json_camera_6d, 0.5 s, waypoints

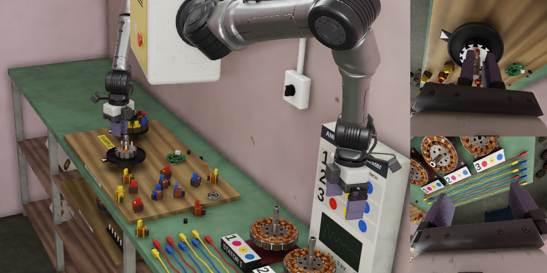R 310 146 1525, -4 91 42, 24 41 -88, 94. L -289 -20 2299, -4 91 42, 67 -29 68, 18. Base. Camera 1893, 4 -91 -42
{"right": {"position": [0.310, 0.146, 1.525], "rotation": [0.969, -0.071, 0.237, 0.244, 0.414, -0.877], "gripper": 0.094}, "left": {"position": [-0.289, -0.020, 2.299], "rotation": [-0.737, -0.308, 0.602, 0.675, -0.287, 0.680], "gripper": 0.018}, "base": [0.000, 0.000, 0.000]}

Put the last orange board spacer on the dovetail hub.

{"right": {"position": [0.310, 0.146, 1.525], "rotation": [0.969, -0.071, 0.237, 0.244, 0.414, -0.877], "gripper": 0.094}, "left": {"position": [-0.258, -0.037, 2.291], "rotation": [-0.780, -0.284, 0.557, 0.625, -0.311, 0.716], "gripper": 0.018}, "base": [0.000, 0.000, 0.000]}
